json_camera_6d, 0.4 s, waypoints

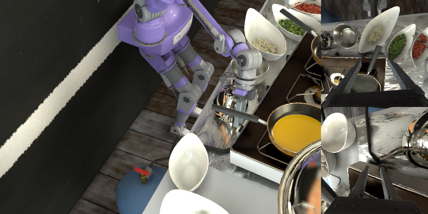R 287 55 1505, -7 92 39, 54 -29 79, 33. L 528 -458 1667, 11 69 72, 45 -68 58, 80. Camera 2022, -11 -69 -72
{"right": {"position": [0.287, 0.055, 1.505], "rotation": [-0.838, -0.268, 0.476, 0.542, -0.295, 0.787], "gripper": 0.033}, "left": {"position": [0.528, -0.458, 1.667], "rotation": [-0.884, -0.261, 0.388, 0.455, -0.677, 0.579], "gripper": 0.080}}

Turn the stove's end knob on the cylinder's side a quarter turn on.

{"right": {"position": [0.298, -0.022, 1.481], "rotation": [-0.838, -0.268, 0.476, 0.541, -0.294, 0.788], "gripper": 0.080}, "left": {"position": [0.527, -0.458, 1.667], "rotation": [-0.884, -0.261, 0.388, 0.455, -0.677, 0.579], "gripper": 0.080}}
